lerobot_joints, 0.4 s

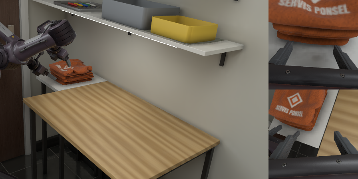R joints -13 120 30 137 -52 -4 -20, 480 -222 184, 65 13 -75, 1 -99 -16, 88. L joints 113 7 -126 105 -35 -33 -21, 558 -78 40, 70 -31 -64, -40 -91 0, 88. Torso joints 597. Base. Camera -885 -1226 722, 86 34 -37, 40 -91 10
{"right_j1.pos": -12.8, "right_j2.pos": 119.9, "right_j3.pos": 30.0, "right_j4.pos": 137.0, "right_j5.pos": -51.9, "right_j6.pos": -3.8, "right_j7.pos": -19.6, "right_grip.pos": 80, "left_j1.pos": 113.4, "left_j2.pos": 6.7, "left_j3.pos": -126.1, "left_j4.pos": 104.6, "left_j5.pos": -35.5, "left_j6.pos": -33.2, "left_j7.pos": -21.5, "left_grip.pos": 80, "t1.pos": 597.2, "forward.pos": 0.0, "left.pos": 0.0, "turn_left.pos": 0.0}

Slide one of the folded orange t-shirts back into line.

{"right_j1.pos": -12.6, "right_j2.pos": 119.9, "right_j3.pos": 30.0, "right_j4.pos": 137.0, "right_j5.pos": -52.0, "right_j6.pos": -3.6, "right_j7.pos": -19.5, "right_grip.pos": 80, "left_j1.pos": 116.5, "left_j2.pos": 8.9, "left_j3.pos": -125.1, "left_j4.pos": 109.3, "left_j5.pos": -37.2, "left_j6.pos": -34.6, "left_j7.pos": -19.6, "left_grip.pos": 83, "t1.pos": 596.0, "forward.pos": 0.0, "left.pos": 0.0, "turn_left.pos": 0.0}
